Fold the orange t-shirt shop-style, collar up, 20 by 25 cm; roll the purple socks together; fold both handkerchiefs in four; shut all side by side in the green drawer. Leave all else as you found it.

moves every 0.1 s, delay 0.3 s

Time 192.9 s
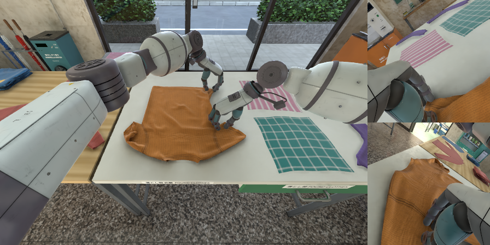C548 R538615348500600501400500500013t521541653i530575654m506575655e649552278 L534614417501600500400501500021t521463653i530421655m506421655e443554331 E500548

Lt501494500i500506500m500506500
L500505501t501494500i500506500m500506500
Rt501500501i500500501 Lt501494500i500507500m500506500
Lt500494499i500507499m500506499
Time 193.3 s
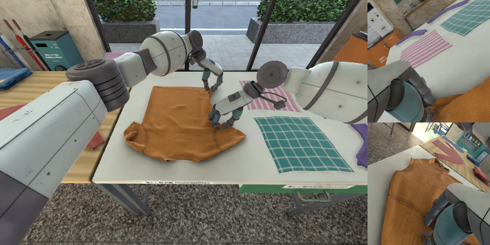C548 R538615348500600501400500500013t521541653i530575654m506575655e649552278 L534614417501600500400501500008t521457654i530428655m506428655e443554331 E500548

Lt500498499i500507498m500506499
Lt501485495i499511496m501505498
Rt501499500 L500505500t503473490i498518493m501508496
Lt505463484i498524489m501510494
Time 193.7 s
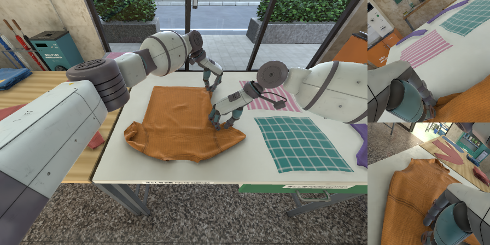C548 R538615348500600501400500500013t521541654i530574655m506575655e649552279 L534614418501600500400501500000t521453654i530434656m506435655e443554331 E500548

Ri501501500
Rt500499499i501501499
hold
hold
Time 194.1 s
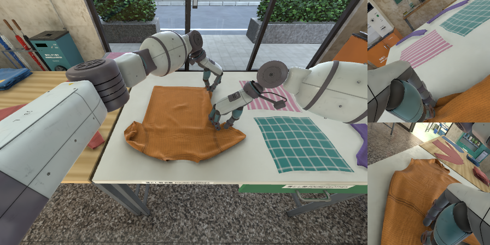C548 R538615348500600501400500500013t522541654i530574655m506575655e649552279 L534614417501600500400501500000t520452654i529436655m506439654e443554331 E500548

hold
Ri499501500m500499500
Rt500504499i499498499m500498499
Rt501508498i499495499m500497499
Rt501511497i500493498m500496498
hold
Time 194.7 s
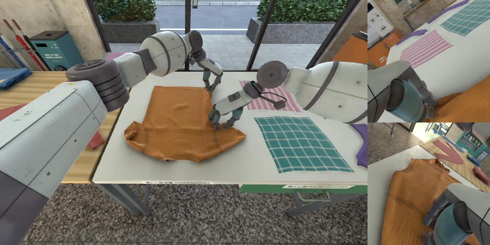C548 R538615348500600501400500500013t522541653i530575654m506575655e649552278 L534614417501600500400501500000t520452654i530436655m506439653e443554331 E500548

Ri500498499
Rt500500501
Rt500499501i500501501m500501501
Rt500497501i500501501
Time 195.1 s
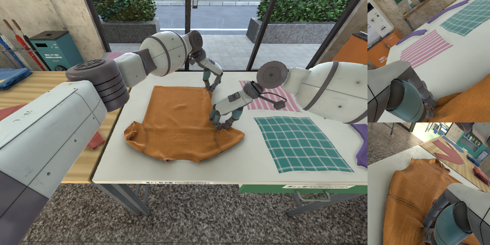C548 R538615348500600501400500500000t522550650i530569652m506570653e649552278 L534614417501600500400501500000t521452654i530436655m506439653e443554331 E500548

Ri500502501
Rt499497501
R501500500t499497501i500502501 L501504501
R503500499t499497501 L502503502
R505501498t500497501m500500501 L503501503
R507501497 L504500504
R507501497 L504499504
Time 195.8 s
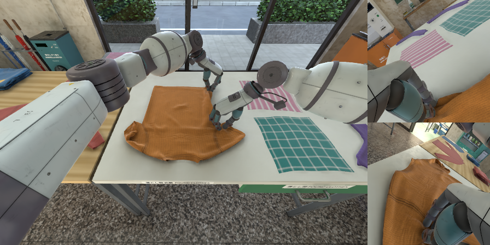C548 R538615347500600501400500500005t522546652i530572654m506571654e649552278 L534614418501600500400501500000t521452654i530436655m506439653e443554331 E500548

R507501497 L504497503
R507501496 L504496504
R506501496 L503497504
R505501497 L503498503
